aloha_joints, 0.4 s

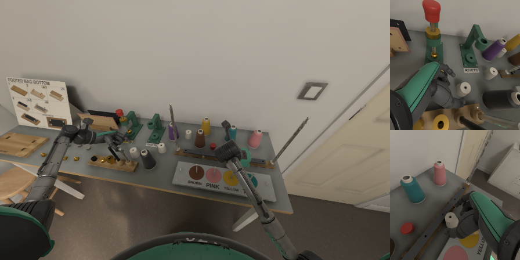R joints 6 7 -30 111 -29 -102 111, 439 -148 85, 39 15 -91, 16 -98 -10, 43, tips 15 7 125, 15 86 126, 6 44 74, -10 40 66, -22 39 59. L joints 19 35 10 62 73 -79 -5, 480 394 64, -17 -71 -68, -96 -3 28, 43, tips 15 -7 124, 16 -86 125, 6 -43 75, -10 -40 66, -21 -39 60. Torso joints 384. Base. Head 4 44. Camera 89 6 596, 71 5 -71, 7 -100 0
[0.335, 0.619, 0.179, 1.074, 1.276, -1.381, -0.094, 0.44, 0.015, -0.007, 0.124, 0.016, -0.086, 0.125, 0.006, -0.043, 0.075, -0.010, -0.040, 0.066, -0.021, -0.039, 0.060, 0.104, 0.129, -0.519, 1.945, -0.513, -1.785, 1.943, 0.45, 0.015, 0.007, 0.125, 0.015, 0.086, 0.126, 0.006, 0.044, 0.074, -0.010, 0.040, 0.066, -0.022, 0.039, 0.059, 0.384, 0.000, 0.000, 0.000, 0.069, 0.768]

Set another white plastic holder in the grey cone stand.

[0.335, 0.619, 0.179, 1.074, 1.276, -1.381, -0.094, 0.44, 0.015, -0.007, 0.124, 0.016, -0.086, 0.125, 0.007, -0.043, 0.075, -0.010, -0.040, 0.066, -0.021, -0.039, 0.060, 0.095, 0.132, -0.514, 1.915, -0.510, -1.748, 1.959, 0.39, 0.015, 0.011, 0.125, 0.015, 0.083, 0.126, 0.007, 0.044, 0.074, -0.010, 0.040, 0.066, -0.022, 0.040, 0.059, 0.384, 0.000, 0.000, 0.000, 0.069, 0.767]
